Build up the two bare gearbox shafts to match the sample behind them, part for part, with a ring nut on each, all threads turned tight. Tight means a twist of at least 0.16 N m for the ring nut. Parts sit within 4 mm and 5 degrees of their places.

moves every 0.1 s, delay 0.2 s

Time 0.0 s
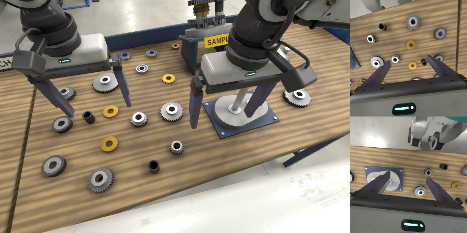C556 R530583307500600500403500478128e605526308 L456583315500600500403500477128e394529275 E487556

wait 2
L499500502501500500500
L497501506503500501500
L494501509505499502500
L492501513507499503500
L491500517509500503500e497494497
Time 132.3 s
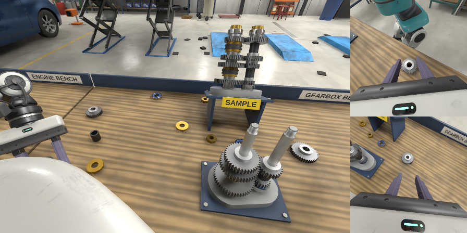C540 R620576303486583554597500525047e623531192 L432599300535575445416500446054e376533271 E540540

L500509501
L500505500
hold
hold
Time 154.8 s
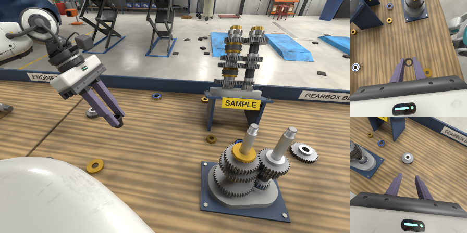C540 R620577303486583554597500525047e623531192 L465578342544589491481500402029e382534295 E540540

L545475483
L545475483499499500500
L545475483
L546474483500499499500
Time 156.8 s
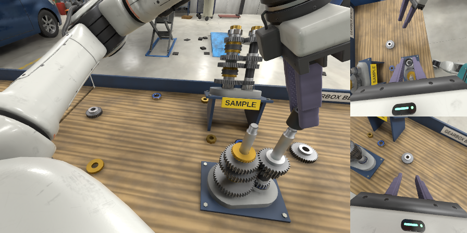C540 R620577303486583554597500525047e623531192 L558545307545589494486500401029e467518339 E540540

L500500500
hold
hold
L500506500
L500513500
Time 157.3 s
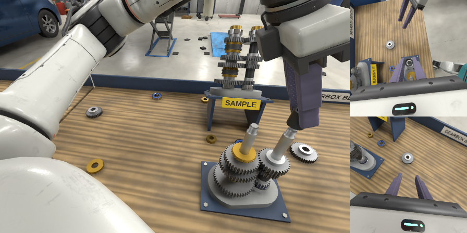C540 R620577303486583554597500525047e623531192 L558545307545589494486500401029e467518339 E540540

L500516500
L500516500
L500518500
L499522500
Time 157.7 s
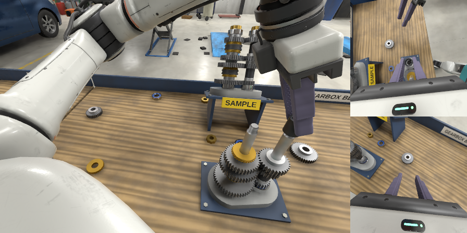C540 R620577303486583554597500525047e623531192 L559551307545589494486500401029e466520340 E540540

L499529500e493511503
L499533500
L499528500
L499520500500500501510
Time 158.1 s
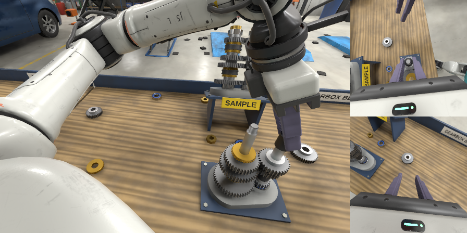C540 R620577303486583554597500525047e623531192 L559562307545589494486500401029e464525341 E540540

L499510500500500501509
hold
hold
hold
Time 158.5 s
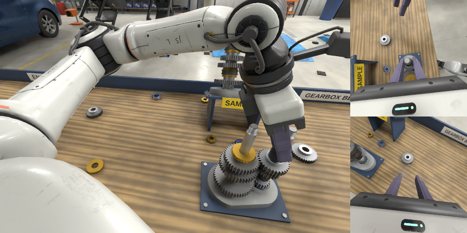C540 R620577303486583554597500525047e623531192 L559569307545589494486500401029e463529342 E540540

hold
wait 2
L487494502
L472490504500501500536
L459490505500503499500
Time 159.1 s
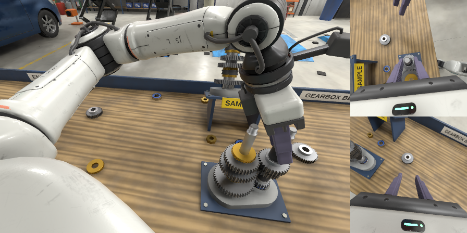C540 R620577303486583554597500525047e623531192 L558569307545589494486500401038e463529342 E540540

L453493505500504499500
L450500506499506500500
L449506505499508500500
L449510505499509500500
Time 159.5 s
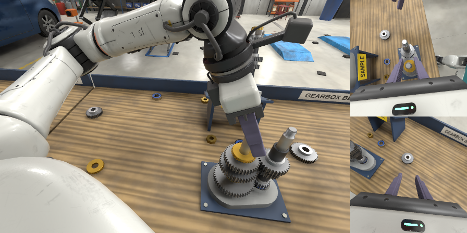C540 R620577303486583554597500525047e623531192 L542565309546588493483501401038e446530342 E540540

L449511505500509500500
L450512505500509500500
L450512505499509499500
L449512505499509499500
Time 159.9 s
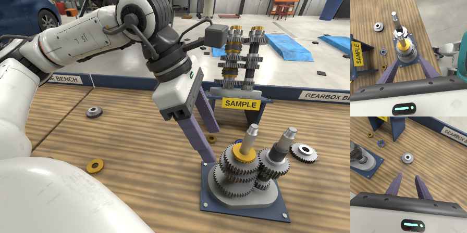C540 R620577303486583554597500525047e623531192 L520568311546588487471501404074e420534335 E540540

L449511505499508500500
L450511505499508500500
L450512505499509500500e466495454
L449512505500509500500e474497456
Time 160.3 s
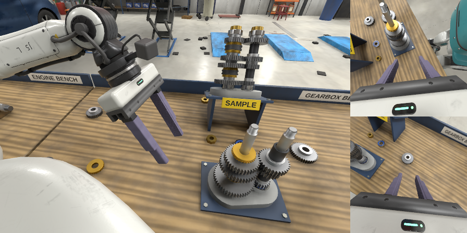C540 R620577303486583554597500525047e623531192 L498573313546587480459500409074e396534317 E540540

L449512506500509500500e478498458
L449512506499509500500e484500464
L449512505499509500500e488498467
L449512506500509500500e491497471
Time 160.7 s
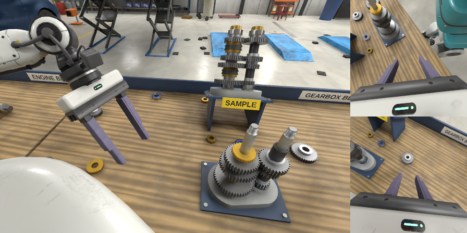C540 R620577303486583554597500525047e623531192 L476578316544586474448501415074e382532296 E540540

L449512506500509500500e494500477
L449512506499509500500
L449512506499509501500
L449512506499509501500
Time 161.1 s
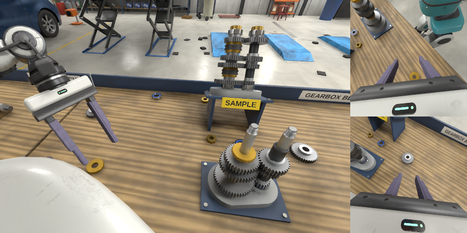C540 R620577303486583554597500525047e623531192 L454583318542585467437501422074e378532283 E540540

L449513506500509501500
L450515506500510500500
L451518506499510500500e501491503
L453523506499509501500e503482508
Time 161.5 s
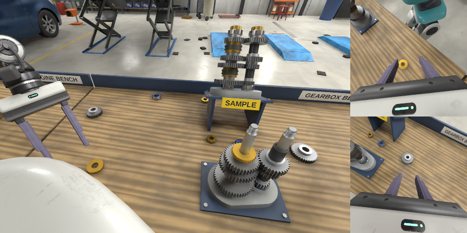C540 R620577303486583554597500525047e623531192 L432588320538584461428501431074e377531277 E540540

L456526506499509501500e504487514
L465524505500508501500e503498514
L475520504500506501500
L486512502
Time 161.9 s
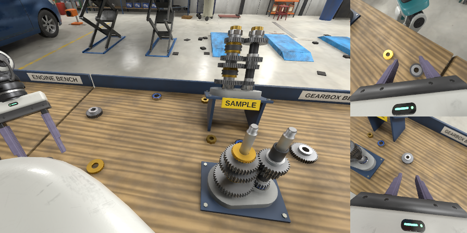C540 R620577303486583554597500525047e623531192 L412598322534583455419501441074e378527280 E540540

hold
hold
L500500501500501501500
hold
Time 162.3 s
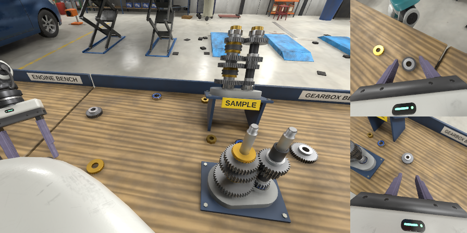C540 R620577303486583554597500525047e623531192 L405603323531583453416501445074e378527283 E540540

hold
hold
L501507501
L501514501
